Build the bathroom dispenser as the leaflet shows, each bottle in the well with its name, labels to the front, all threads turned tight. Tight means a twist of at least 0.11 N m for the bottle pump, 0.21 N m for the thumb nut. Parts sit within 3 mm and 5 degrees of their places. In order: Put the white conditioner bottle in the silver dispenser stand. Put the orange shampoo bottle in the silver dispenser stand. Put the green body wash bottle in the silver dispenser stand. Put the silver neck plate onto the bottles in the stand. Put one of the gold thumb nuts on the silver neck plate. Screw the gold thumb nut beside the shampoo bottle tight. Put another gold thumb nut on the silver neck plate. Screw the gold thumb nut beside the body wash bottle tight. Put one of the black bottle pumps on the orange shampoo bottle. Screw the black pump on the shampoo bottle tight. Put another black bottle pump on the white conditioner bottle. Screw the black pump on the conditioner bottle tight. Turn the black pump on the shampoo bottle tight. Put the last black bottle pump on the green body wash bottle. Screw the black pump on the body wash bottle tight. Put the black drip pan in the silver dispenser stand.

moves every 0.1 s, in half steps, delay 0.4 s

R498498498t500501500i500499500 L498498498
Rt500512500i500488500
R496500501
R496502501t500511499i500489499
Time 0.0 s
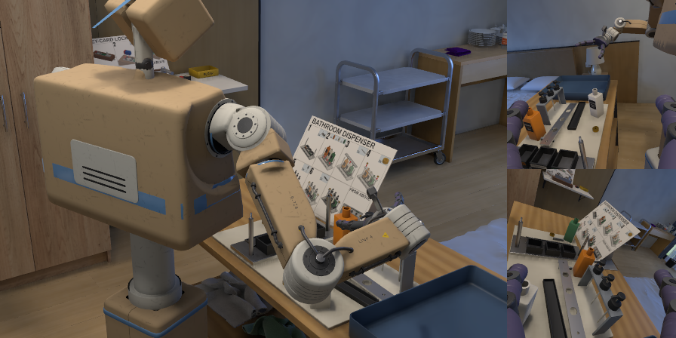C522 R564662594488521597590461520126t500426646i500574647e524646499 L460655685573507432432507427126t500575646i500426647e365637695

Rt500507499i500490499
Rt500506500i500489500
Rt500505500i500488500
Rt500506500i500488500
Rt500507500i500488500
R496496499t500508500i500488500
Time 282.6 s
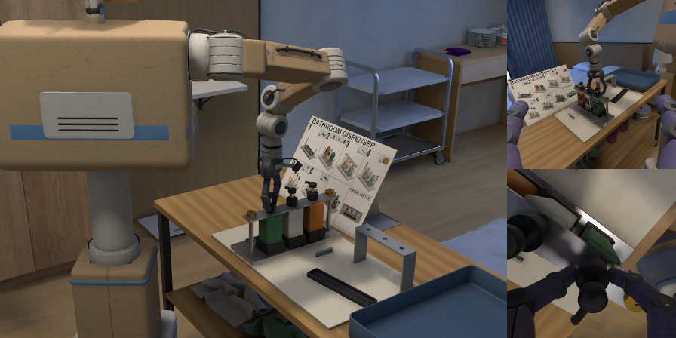C522 R509698679500600500452500412027t500479646i500523646e542595652 L375630700599507486485507401126t500575646i500426647e295617656

R498496502500612500500
R498496502500612500500e498502502
R498496502500612500500
R500494502502614500500
R500494502502612500500
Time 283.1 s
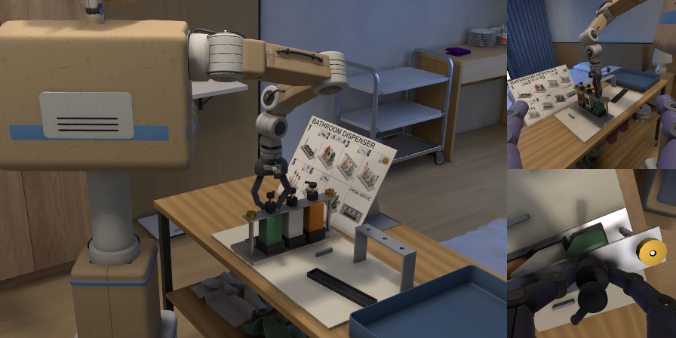C522 R509698678500600500400500503027t500479645i500522646e543598649 L374630700599507486485507401126t500575646i500426647e295617656

R500496502500612500500
R502494502500612500500
R502494502500610498500e500502500
R502494502502604498500
R502494500502568500500
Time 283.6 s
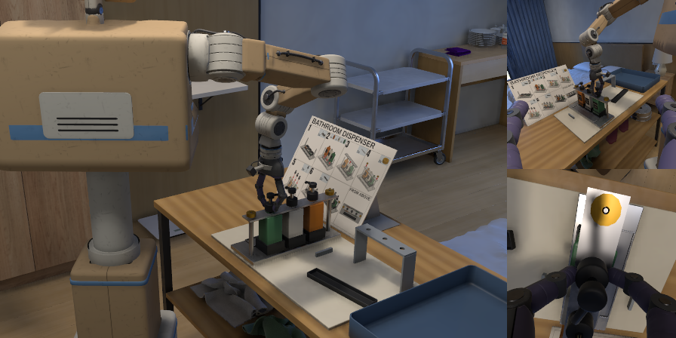C522 R509698678500600500450500586027t500479646i500522646e543599649 L374630700599507486485507401126t500575646i500426647e295617656

R504494499500526500500
hold
hold
Rt500515495i500479492
Rt500505499i500493498
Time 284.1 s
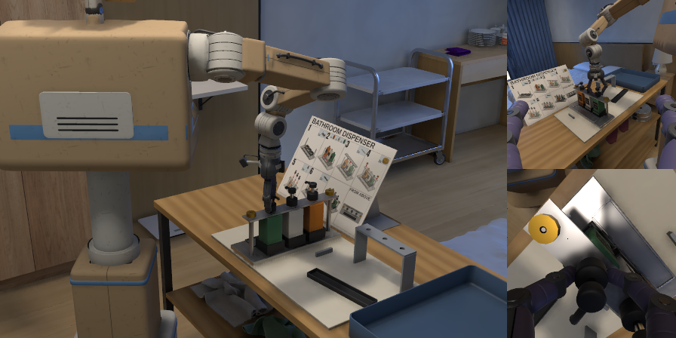C522 R508698679500600500526500596027t500478646i500522646e543600648 L374630700599507486485507401126t500575646i500426647e295617656

Rt500499500i500501500
Rt500497500i500503500
Rt500496499i500505500
Rt500484499i500517500
Rt500484499i500515500
Rt500490500i500511500
hold
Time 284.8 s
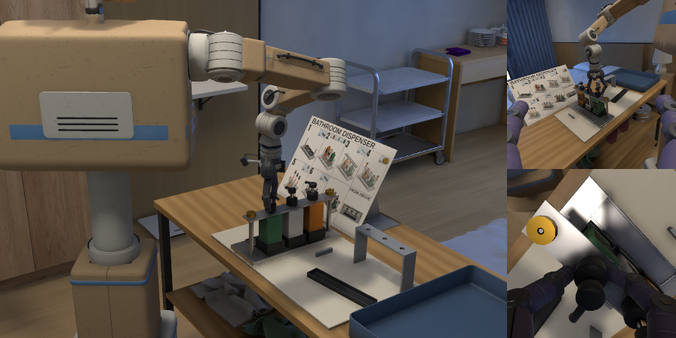C522 R509698679500600500527500596033t500474646i500524646e543600648 L374630700599507486485507401126t500575646i500426647e295617656

hold
hold
hold
hold
R499500496
R499502496502494500500
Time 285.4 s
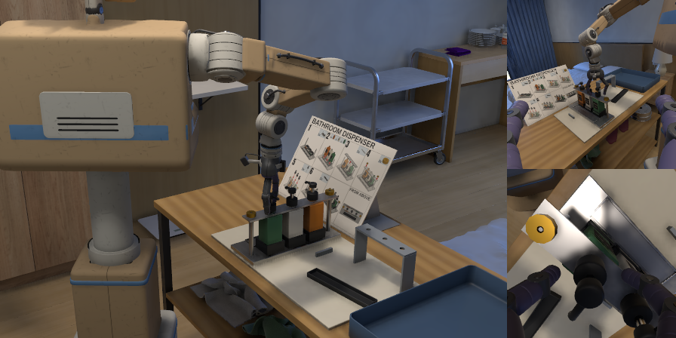C522 R509698679500600500527500596062t500460646i500539647e543600648 L374630700599507486485507401126t500575646i500426647e295617656

R500500498502456500500
R500498498500416500500
R500496498500392500500
R500498498500388500500e496490511
R500498498500390500500
R498496498500390500500
R499496496500388500500
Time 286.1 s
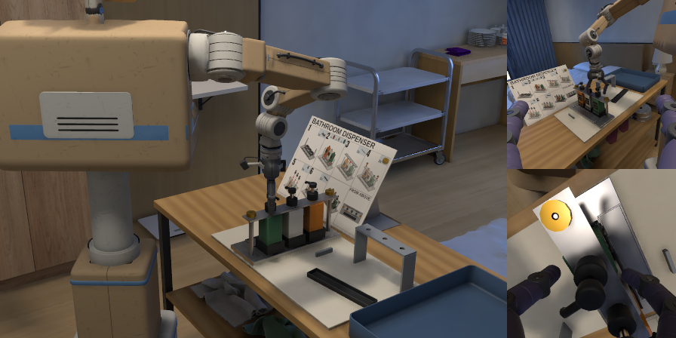C522 R509699679500600500476500597062t500460646i500539647e543600648 L374630700599507486485507401126t500575646i500426647e295617656

R500498498500390500500
R500498498500388500500
R500498498500388500500e495490513
R500496498500390500500
R500496498500390500500
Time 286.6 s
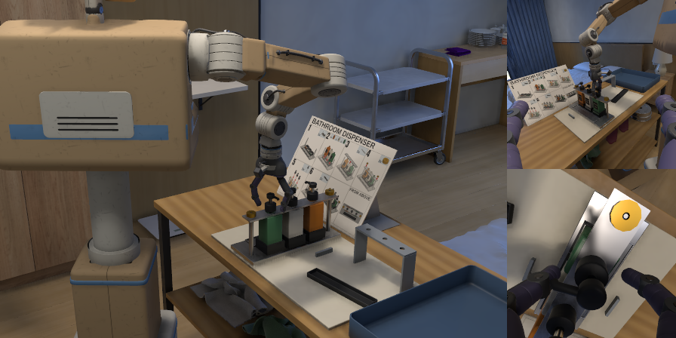C522 R509699679500600500406500533062t500460646i500539647e543598649 L374630700599507486485507401126t500575646i500426647e295617656

R500498498500388500500
R500498498502388500500
R499498496502388500500
R499496496500388500500e495488513
R498496498500388500500
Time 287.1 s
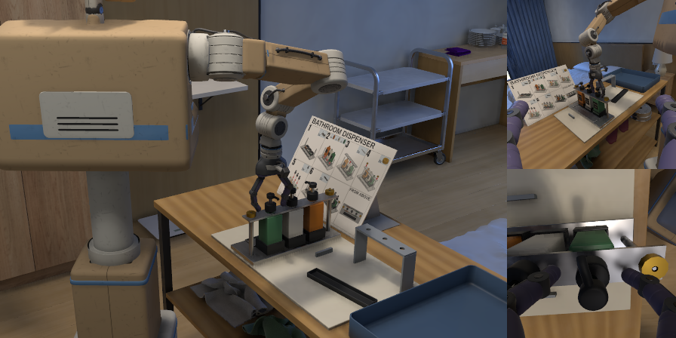C522 R509699679500600500421500438062t500460646i500539647e542596651 L374630700599507486485507401126t500575646i500426647e295617656

R500496498500388500500
R500498498500388500500
R500498498500388500500
R500498498500388500500
R500498498500388500500e494490512
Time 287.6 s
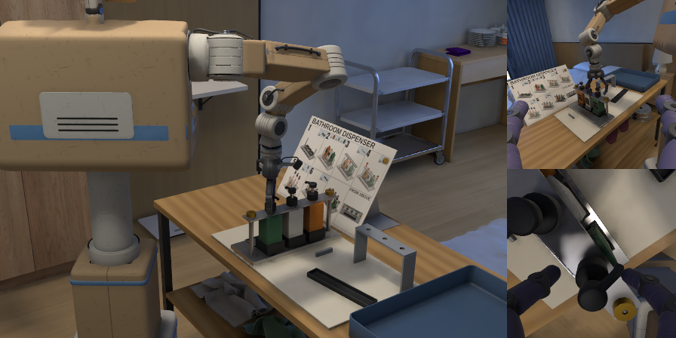C522 R509698679500600500509500400062t500460646i500539647e542594653 L374630700599507486485507401126t500575646i500426647e295617656

R500498498500388500500
R500496498500386500500
R501496496500388500500
R499496496500396502500e496488509
R500498498500434502500
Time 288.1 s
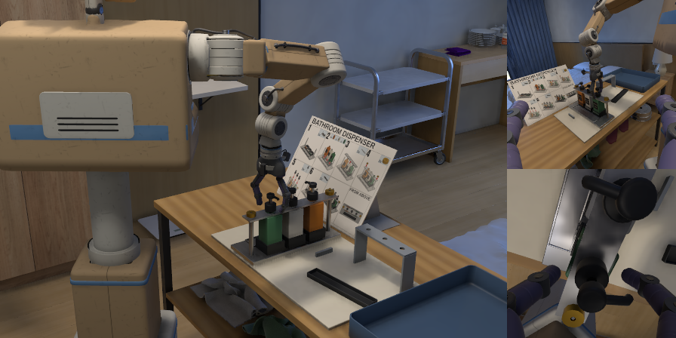C522 R509699679500600500589500454062t500460646i500539647e541592655 L374630700599507486485507401126t500575646i500426647e295617656

R500498498500474500500
hold
hold
Rt500505500i500495500
hold
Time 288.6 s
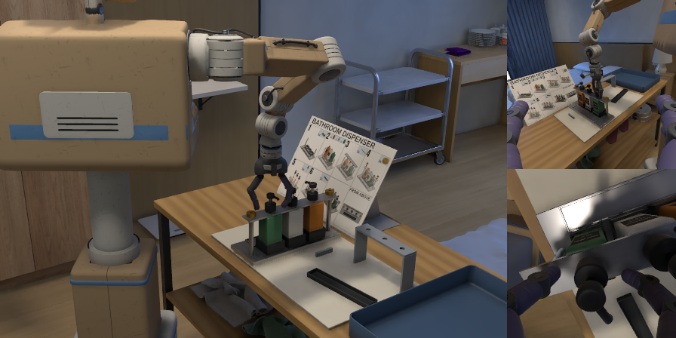C522 R509699679500600500597500523062t500460646i500539647e540590656 L374630700599507486485507401126t500575646i500426647e295617656

Rt500505500i500495500
Rt500505500i500495500
Rt500505500i500495500
Rt500505500i500495500
Rt500505500i500495500
Rt500505500i500495500
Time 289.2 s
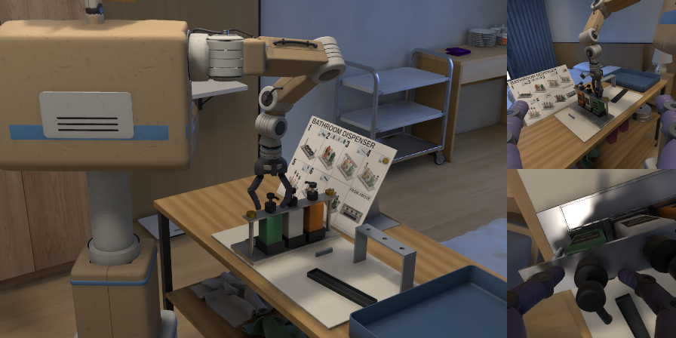C522 R509699679500600500597500523053t500465646i500534647e540590656 L374630700599507486485507401126t500575646i500426647e295617656

Rt500505500i500495500
Rt500505500i500495500
Rt500505500i500495500
Rt500499500i500495500
Rt500501500i500499500
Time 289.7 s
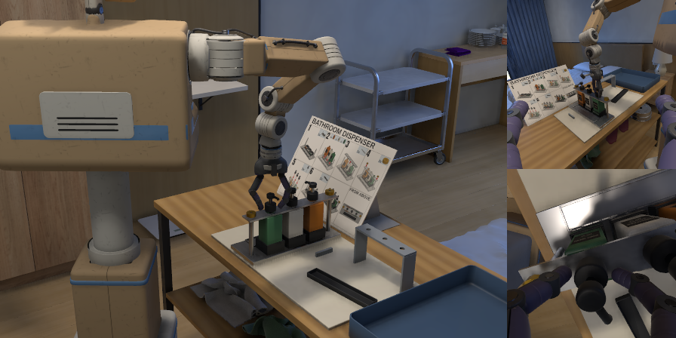C522 R509699679500600500597500523038t500473646i500527647e540590656 L374630700599507486485507401126t500575646i500426647e295617656

Rt500508497i500489496
Rt500517495i500479492
Rt500521492i500472488
R500496498500522500500
R500496498500564500500i500472488
R500496498502594500500
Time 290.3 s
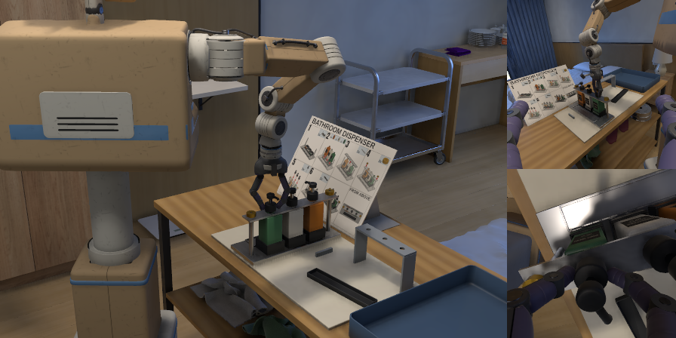C522 R509699679500600500597500523029t500477646i500522646e540590656 L374630700599507486485507401126t500575646i500426647e295617656

R500496498502604500500
R500496498500604500500
R500496498500608500500e500502500
R500496498500606500500
R500496498500606500500
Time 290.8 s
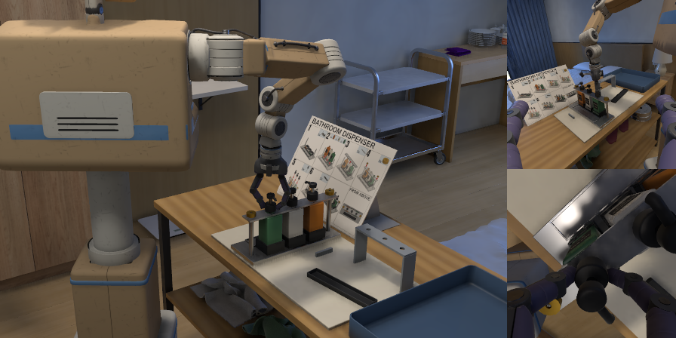C522 R509699679500600500594500467027t500478646i500522646e541592654 L374630700599507486485507401126t500575646i500426647e295617656

R500496498500604500500
R500496498500608500500
R500496498500606500500
R500496498500606500500
R498496498500606500500
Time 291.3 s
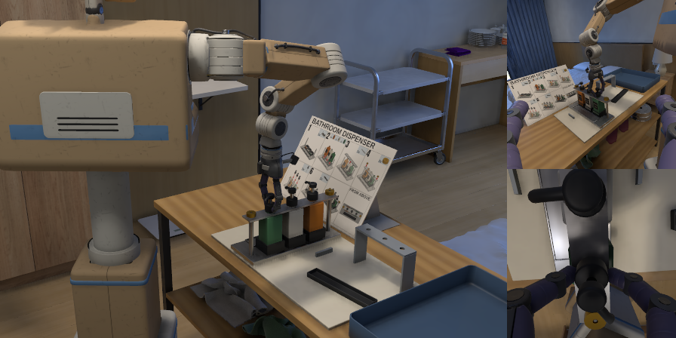C522 R509699679500600500526500404027t500478646i500522646e542593653 L374630700599507486485507401126t500575646i500426647e295617656

R498496498500606498500e497502505
R500494498500606498500
R500494498500606500500
R500496498500590500500
R500494498500556500500
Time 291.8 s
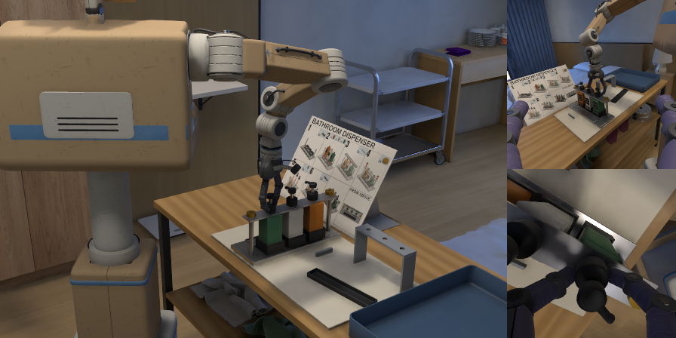C522 R509699679500600500436500423027t500478645i500522646e542596651 L374630700599507486485507401126t500575646i500426647e295617656

R500494498500536500500t500516494i500475490
R500494498500528500500t500518493i500473489
R500494498500526500500t500519493i500472488
R500494498502526500500
R500494498502524500500
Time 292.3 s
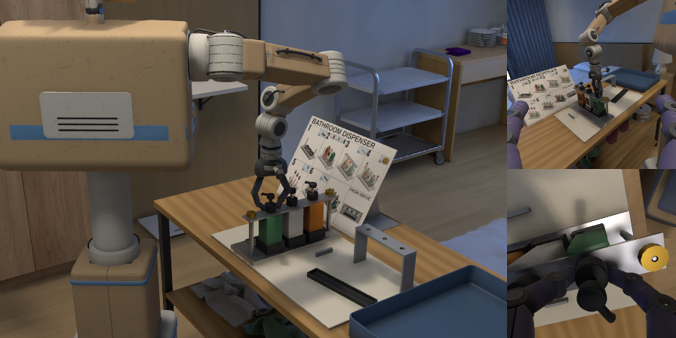C522 R509699678500600500402500479027t500478646i500522646e542597650 L374630700599507486485507401126t500575646i500426647e295617656

R498494498500516500500
R498494498500512500500
R500494498500510500500
R500496498500510500500
R500496498500510500500
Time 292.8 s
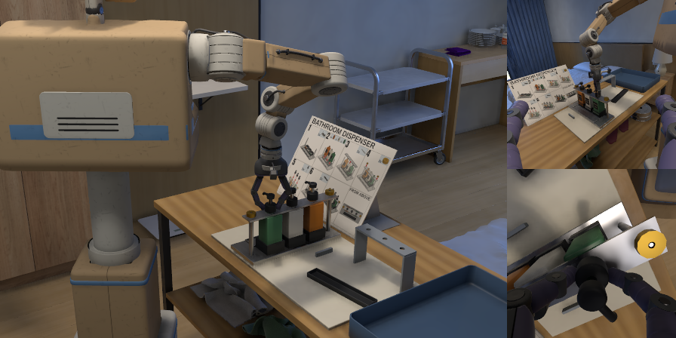C522 R509699679500600500400500499027t500479646i500522646e543597650 L374630700599507486485507401126t500575646i500426647e295617656

R500494498500510500500
R500494498500510500500
R500496498500510500500
R500496498500510500500
R500494498500510500500
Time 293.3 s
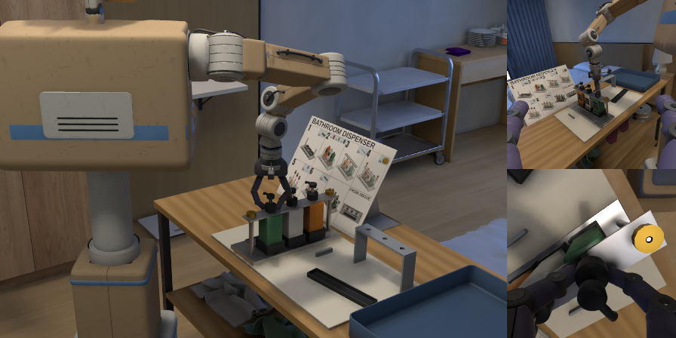C522 R509699679500600500400500507027t500479646i500522646e543598650 L374630700599507486485507401126t500575646i500426647e295617656

R500494498500510500500
R500498498500500500500
hold
hold
hold
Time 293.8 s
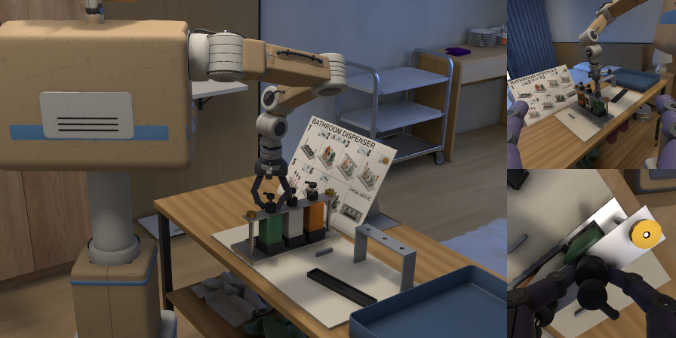C522 R509699679500600500401500515027t500479646i500522646e543598650 L374630700599507486485507401126t500575646i500426647e295617656

hold
Rt500515494i500477491
R500496498t500506498i500491497
Rt500499500i500501500
Rt500497500i500503500
Rt500495500i500504500
Rt500484500i500515500
Rt500485500i500515500
Ri500511500
hold
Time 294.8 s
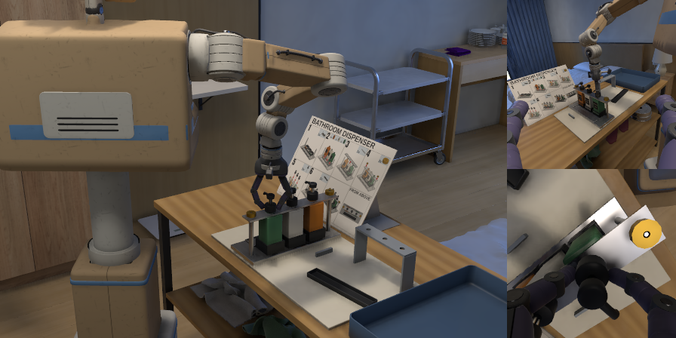C522 R509699679500600500401500513033t500475646i500525646e543598650 L374630700599507486485507401126t500575646i500426647e295617656

hold
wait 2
R499472496t500511500i500489500
R499450496t500512500i500488500
R500444498500498500500t500512500i500488500
R500452498498496500500t500512500i500488500
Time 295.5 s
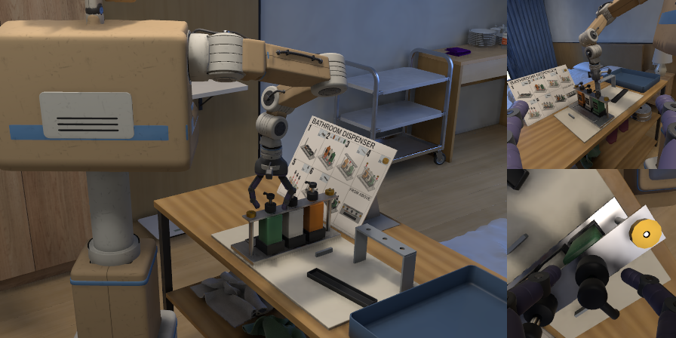C522 R509699679500600500401500514062t500460646i500538646e543598650 L374630700599507486485507401126t500575646i500426647e295617656

R503462495496490501500t500502499i500496499
R510468488495482503500t500508497i500487496
R523476472493474506500t500501500i500498500
R537484455491470506500t500509498i500489497
R554502439489468505500t500500502i500500502
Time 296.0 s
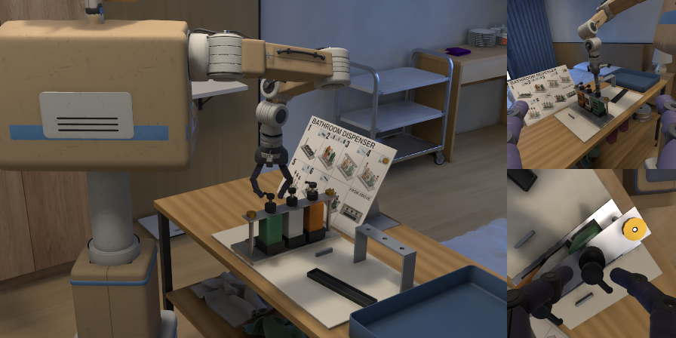C522 R509688678499600499401499511030t500477646i500524647e545592648 L374630700599507486485507401126t500575646i500426647e295617656

R565518426487468505500t500501500i500498500
R571528425489470505500t500507498i500489496
R574534426488472503500t500503499i500496499
R574536428488472503500t500507498i500489497
R575540430490472500500t500495503i500509504
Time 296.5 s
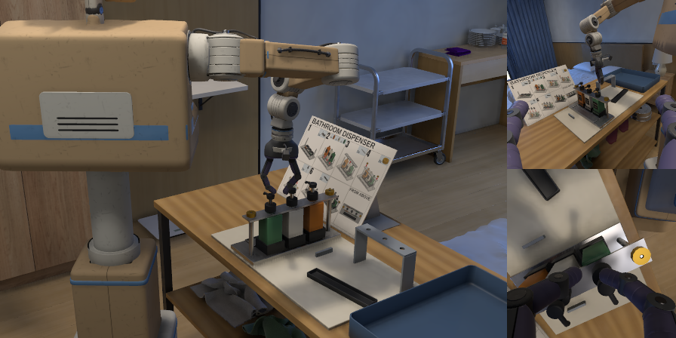C522 R518685668496600491401495486017t500482645i500515645e551589637 L374630700599507486485507401126t500575646i500426647e295617656

R575542432490472500500
R574544436490472500500i500510503
R574548438490470500500
R571552441489470498500
R559548454491472496500
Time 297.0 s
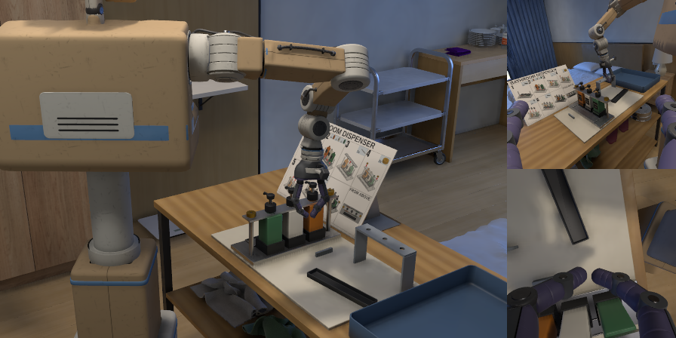C522 R538696649497598480408489463010t500485645i500511645e553589627 L375630700599507486485507401126t500575646i500426647e295617656

R546546465491474496500
R524536478493478497500e487526532
R510528488495482497500e487522525
Re493514514
R499504496
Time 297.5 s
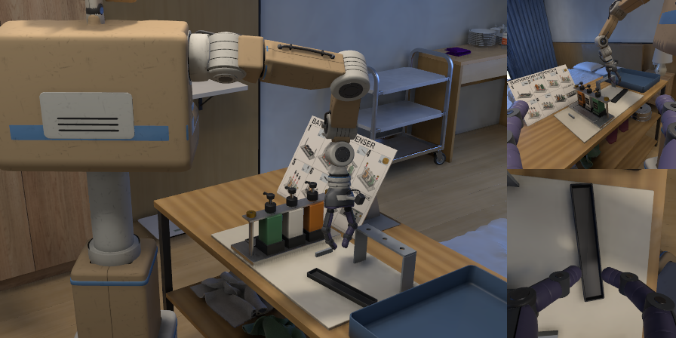C522 R556709635504595470420484442020t500481646i500518647e551595630 L375630700599507486486507401126t500575646i500426647e295617656

hold
R498498498500500500500
R498496498
R498498498
R497514497
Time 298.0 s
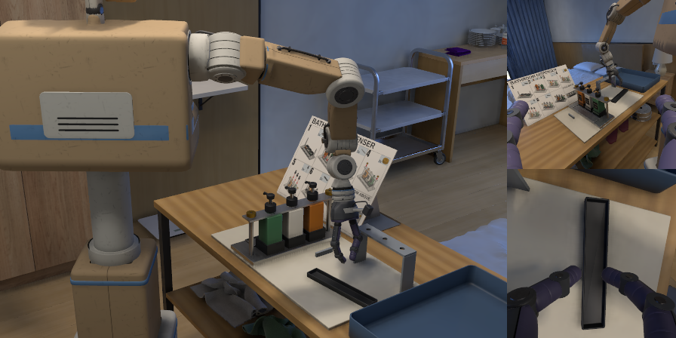C522 R559714633508594467426483434020t500481646i500518647e550598633 L375630700599507486485507401126t500575646i500426647e295617656

R495534497
R495546497
R498548498
R498548498
R498546498
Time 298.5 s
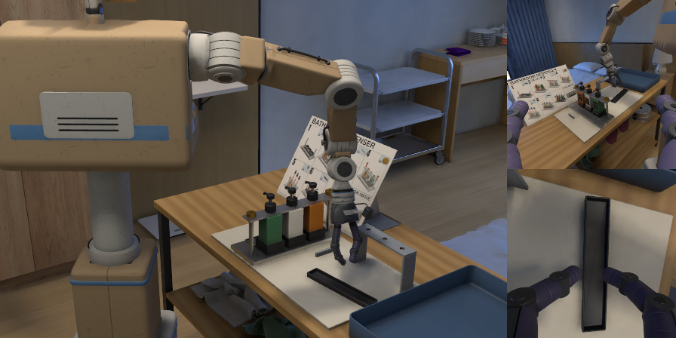C522 R559718633508594467426483435020t500481646i500518647e548601635 L375630700599507486485507401126t500575646i500426647e295617656

R498540498
R498528498
R498514498
hold
Rt500499500
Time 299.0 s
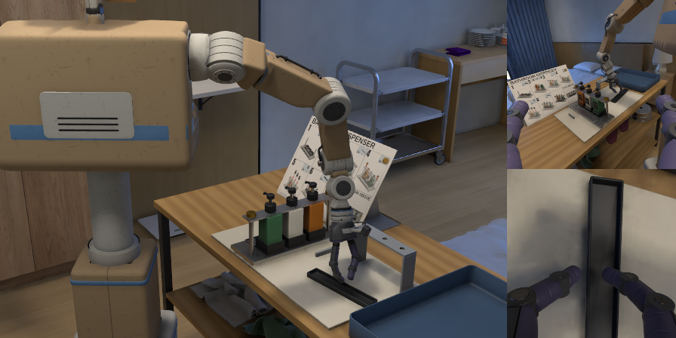C522 R558731633507594467426483435020t500481646i500518647e541613639 L375630700599507486485507401126t500575646i500426647e295617656

hold
Rt500504500i500495500
hold
R497500497i500495500
Rt500505500i500495500
Rt500505500i500495500
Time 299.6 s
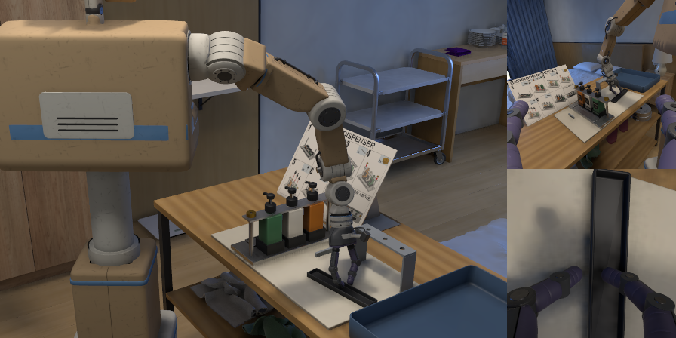C522 R559733633508594467426484435018t500483646i500517647e540615639 L374630700599507486485507401126t500575646i500426647e295617656

Rt500505500i500495500
Rt500505500i500495500
Rt500505500i500495500
R500498498t500503500i500495500
R498486500500498500500t500511494i500484492
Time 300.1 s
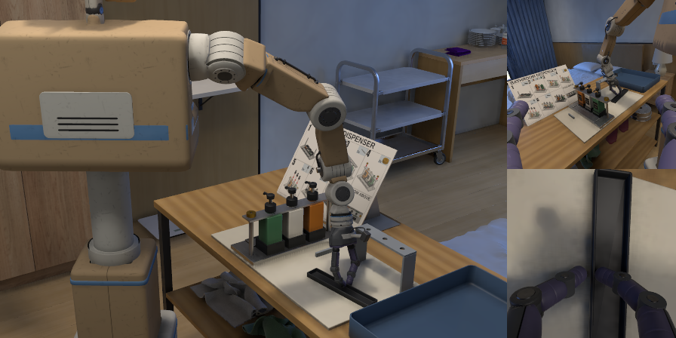C522 R559733633508594467426484435005t500489646i500510647e540615639 L374630700599507486485507401126t500575646i500426647e295617656

R498470502500494500500t500522486i500468479
R497446507500486500500t500526483i500464473
R494428512500478500500t500520488i500471481
R491420523500472500500t500514493i500479488
R489420531500468500500t500517491i500474484
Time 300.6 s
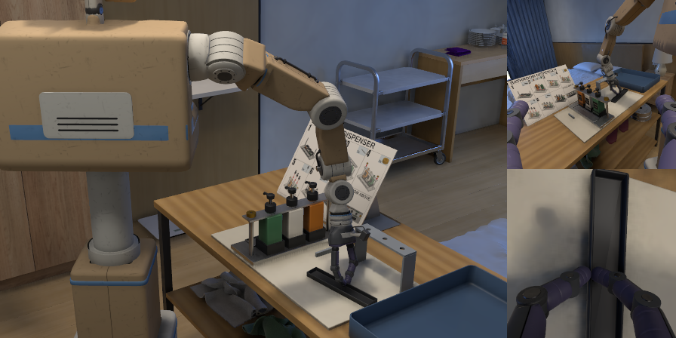C522 R558730633508594467428483433000t500492645i500506646e542612639 L375630700599507486485507401126t500575646i500426647e295617656

R489422541500464500500t500520489i500470481
R489430550498462500500t500523486i500467476
R486436556498462500500t500525484i500463472
R485440563498462500500t500528481i500460468
R484440573500462500500t500528482e493478532
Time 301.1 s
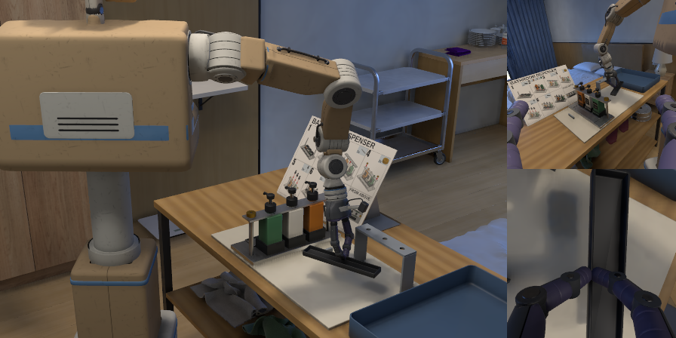C522 R557712640517594471447484417000t500493645i500506646e549597635 L375630700599507486485507401126t500575646i500426647e295617656

R483442580500464500500t500527482
R482444586500466498500
R479446591500466498500
R476446595500468500500
R474450596500472500500t500525484i500463471
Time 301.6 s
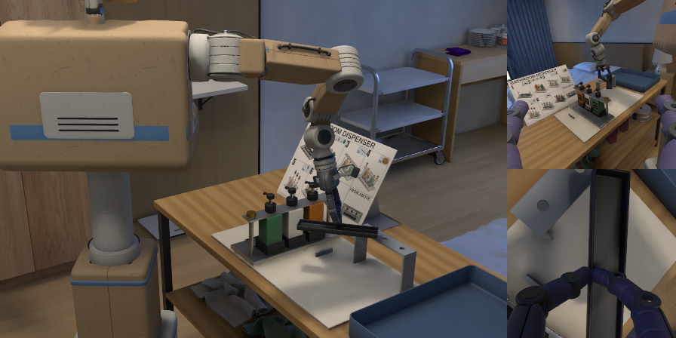C522 R554696658525594478477484404000t500493645i500506646e549590640 L375630700599507486485507401126t500575646i500426647e295617656

R471456592500474498500t500522487i500466476e458476571
R467458591500476498500t500517491i500473483e450474577
R461458593500476498500t500511495i500480489
R452464587500478500500e441480566
R442470581500478500500t500512494e433478566
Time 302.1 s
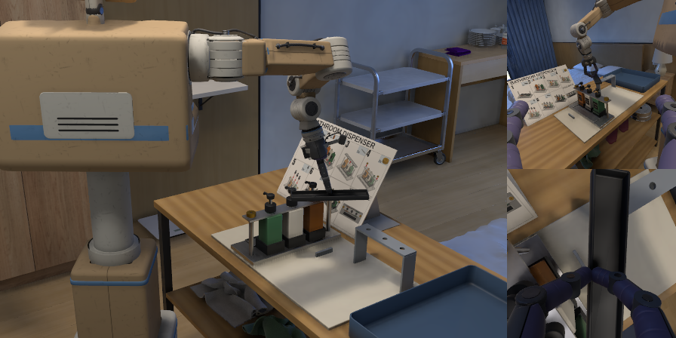C522 R548684683530594485504484401000t500493645i500506646e542586654 L375630700599507486485507401126t500575646i500426647e295617656

R431476575502478500500e430486563
R418488565502480500500e427502557
R413504550500480500500
R418528529500480500500
R423550513502480500500
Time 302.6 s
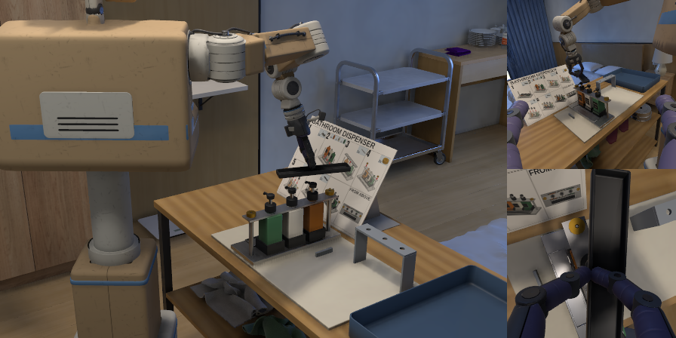C522 R535676706532594492524483404000t500492645i500506646e527581671 L374630701599507486485507401126t500575646i500426647e295617656

R440574497502484500500t500514492i500478487
R458588485500486500500
R474598477500486500500t500517491i500474484
R488598472502486502500t500520489i500471480
R499604467502488502500t500523487i500467477
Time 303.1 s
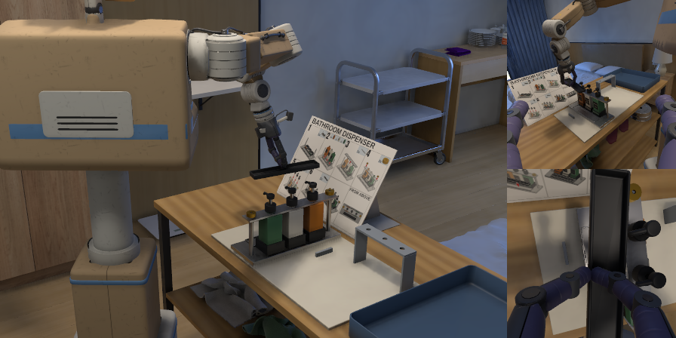C522 R515686715534594497540483410000t500492645i500506646e512588679 L374630700599507486485507401126t500575646i500426647e295617656

R506598470502490502500t500526484i500464472
R510592471502492500500t500528482i500461469
R511576475502492500500
R510556479
R507532486502496502500e498534484
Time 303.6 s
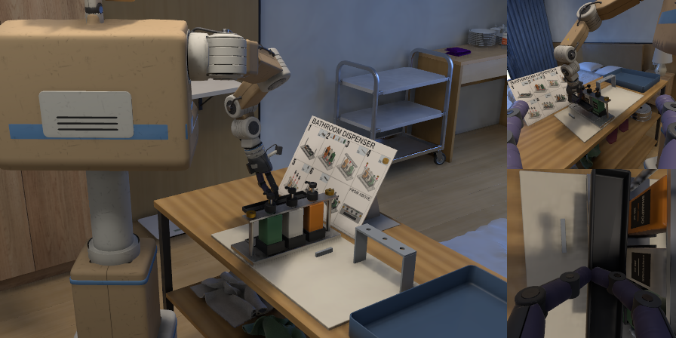C522 R511713708534594501549483415000t500493645i500506645e506605677 L374630700599507486486507401126t500575646i500426647e295617656

R504514491
Rt500525485i500463472
Rt500520489i500469479
Rt500514493i500477486
Rt500512495i500481489
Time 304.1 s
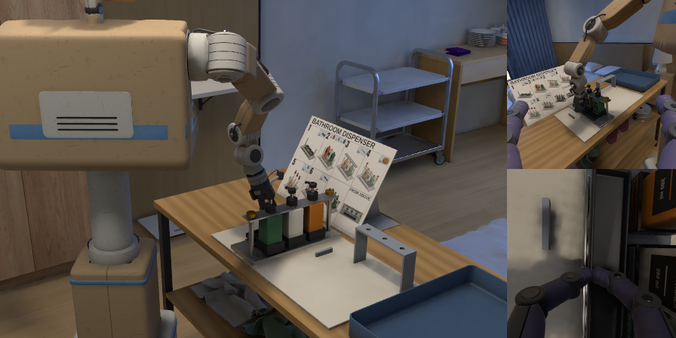C522 R513726704534594503553483417000t500493645i500506645e503615674 L374630700599507486485507401126t500575646i500426647e295617656

hold
R503496497
R503496495
hold
hold
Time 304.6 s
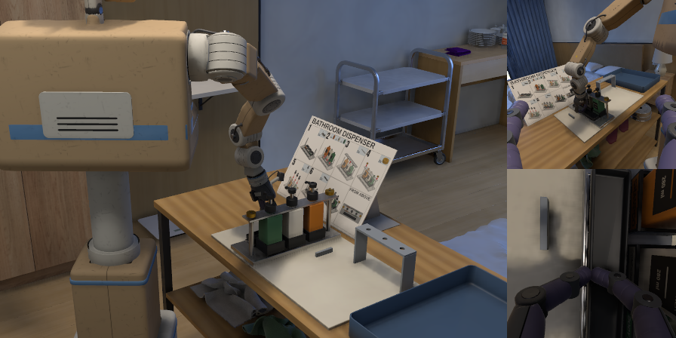C522 R513726704534594503553484417000t500492646i500506646e504616673 L374630701599507486485507401126t500575646i500426647e295617656

hold
R502498498498500502500
R502504500495500505500
R502508500
R500508498498500502500
R500506498
